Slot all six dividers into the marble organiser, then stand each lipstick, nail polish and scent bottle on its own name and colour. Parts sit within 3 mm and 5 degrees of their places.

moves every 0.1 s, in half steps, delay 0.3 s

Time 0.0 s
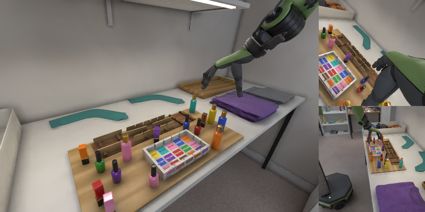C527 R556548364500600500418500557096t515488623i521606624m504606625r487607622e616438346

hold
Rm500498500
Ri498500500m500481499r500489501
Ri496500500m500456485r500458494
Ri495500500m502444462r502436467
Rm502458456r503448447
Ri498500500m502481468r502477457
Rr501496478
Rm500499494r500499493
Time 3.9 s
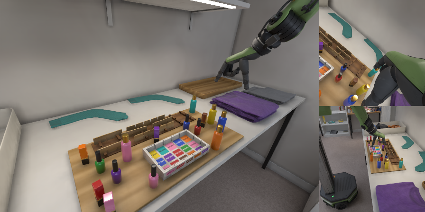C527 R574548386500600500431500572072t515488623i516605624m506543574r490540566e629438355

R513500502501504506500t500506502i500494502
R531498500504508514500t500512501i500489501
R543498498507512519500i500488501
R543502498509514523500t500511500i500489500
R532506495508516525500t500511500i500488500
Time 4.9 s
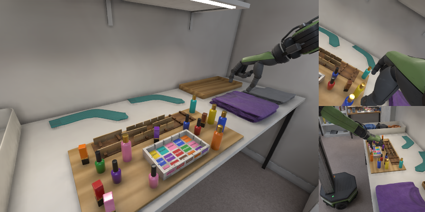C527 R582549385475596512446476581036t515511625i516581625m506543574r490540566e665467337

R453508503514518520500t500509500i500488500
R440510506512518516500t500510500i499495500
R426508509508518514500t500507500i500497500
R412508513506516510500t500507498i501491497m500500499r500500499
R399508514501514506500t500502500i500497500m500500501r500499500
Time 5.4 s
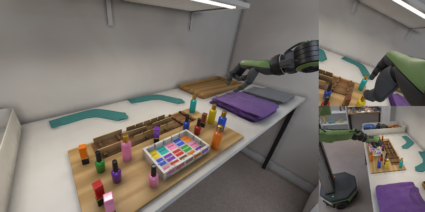C527 R573551386462588528465458583013t515526625i516564626m506543574r490540566e664507317

R388508516497510502500t500506498i500494498m500501500r500500499
R385510511492506498500t501513496i502489496m500500497r500500497
R384510505489500493500t500501500i500499500m500501500r500501500
R386512496485496490500t501505499i501496499m500500499r500500499
R387512491481492488500t499494503i498509503m500500502r500500502
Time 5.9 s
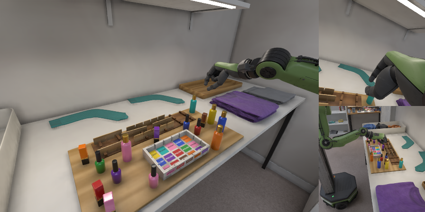C527 R550553390461586533476456586003t515533623i516558624m506544574r490540565e637533308

R391514482480488486500
R394512475480484486500
R412510474483484487500
R433508475486486488500t500499500
R451508476487488489500
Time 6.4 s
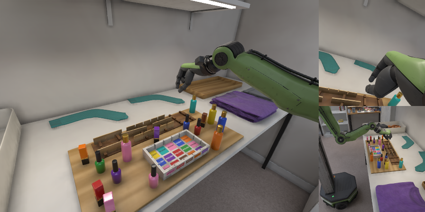C527 R521556387468593517466472590004t515534624i516560625m506544574r490540566e599539307

R456508477488490491500
R459506478489490493500
R461506477490490492500
R475504485
R491502493497498499500
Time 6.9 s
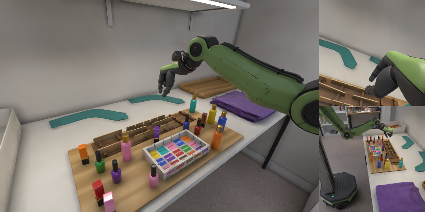C527 R505559380477597501453488588005t515532625i515561625m506544574r490540566e579534309

hold
hold
hold
R498510501e498512501
R500526500e498528501
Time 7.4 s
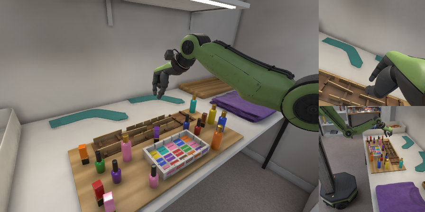C527 R502559378479598497451492587005t515532625i515561625m506544574r490540566e576533309

R500542500e500542500
R500544500e500544500
R500538500e498540501
R500520500e498524501
hold
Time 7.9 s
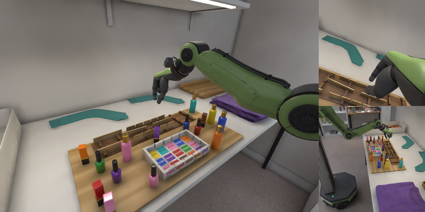C527 R502567378479598497451492587005t515532625i515561625m506544574r490540566e576540309

R500498500
hold
hold
R500526500
R500552500
R500582500
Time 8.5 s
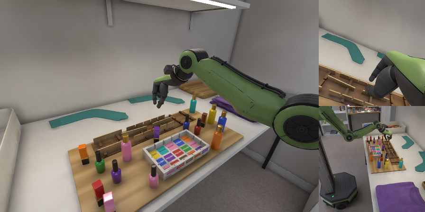C527 R502569378479598497451492587005t515532625i515561625m506544574r490540566e576543309

R498596501
R499592498
R500566500500500500500
R500534500
hold
